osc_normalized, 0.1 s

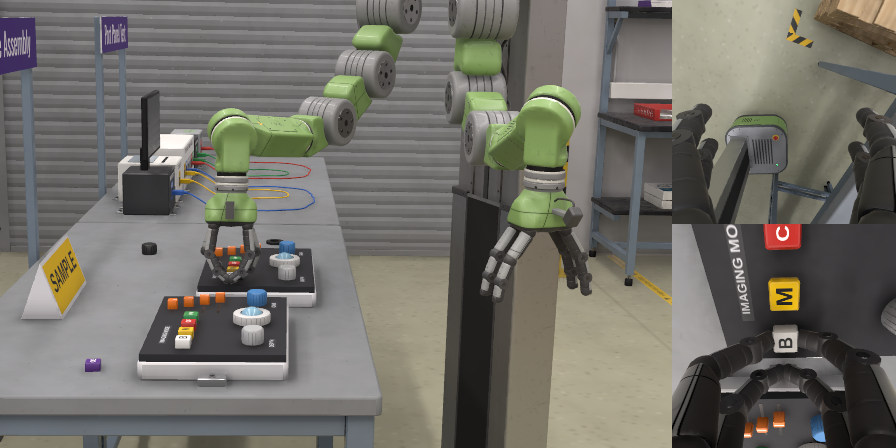R 543 147 57, 6 13 -99, -94 35 -1, 14, tips 18 -13 144, 18 17 145, -18 3 146, -18 -5 146. L 211 615 128, 0 0 -100, 100 -5 0, 126, tips 18 74 147, 18 -74 147, -18 -74 147, -18 74 147. Base. Camera 1051 1829 518, -38 -90 -20, -92 39 2

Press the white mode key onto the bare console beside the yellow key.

[-0.001, 0.001, 0.007, 0.000, 0.000, 0.000, 0.99, 0.000, 0.000, 0.000, -0.003, 0.004, 0.011, 0.000, 0.000, 0.000, 0.000, 0.000, 0.000, -0.003, -0.001, 0.001, 0.000, 0.000, 0.000, -1.00, 0.000, 0.000, 0.000, 0.000, 0.000, 0.000, 0.000, 0.000, 0.000, 0.000, 0.000, 0.000, 0.000, 0.000, 0.000]
